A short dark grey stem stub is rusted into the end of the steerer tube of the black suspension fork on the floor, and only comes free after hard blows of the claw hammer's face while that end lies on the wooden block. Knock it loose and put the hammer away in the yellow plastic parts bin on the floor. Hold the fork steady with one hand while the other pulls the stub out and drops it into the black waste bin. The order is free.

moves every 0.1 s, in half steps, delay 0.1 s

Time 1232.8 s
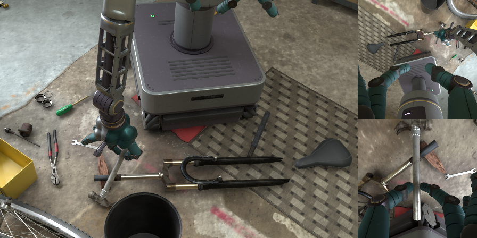C550 R468814469507599512413500550016t500475731i537650718m500519734r463649719e477621487 L532648478500600500400500506044t500538732i537336707m500466734r463336706e586475527

Rt500514495i500494504m500481492r500495504
Rt500504499i500503499m500494498r500503498
Rt500499500i500507495m500501500r500507496
Rt500498500i500506496r500506496
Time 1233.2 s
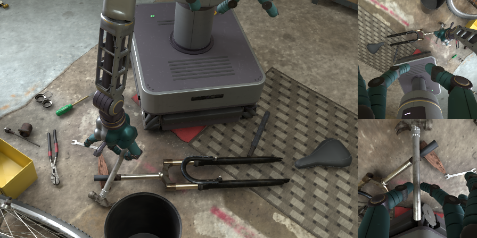C550 R468814469507599512413500550017t500474731i537641724m500519734r463641724e477621487 L532648478500600500400500506044t500538732i537336707m500466734r463336706e586475527

Rt500498500m500501500
Rt500498499m500501499
Rt500497499m500503499
hold
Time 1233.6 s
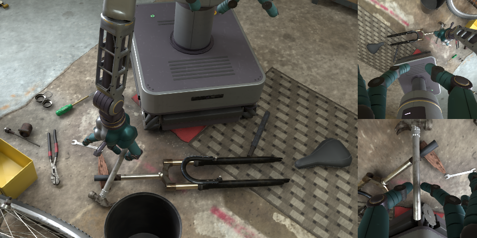C550 R468814469507599512413500550022t500472731i537647719m500522734r463647720e478621487 L532648478500600500400500506044t500538732i537336707m500466734r463336706e586475527

Rt500499500i500504497m500504500r500504497
Ri500510493r500510492
Rt500501501i500513490m500503501r500513490
R501498503i500511491r500512491
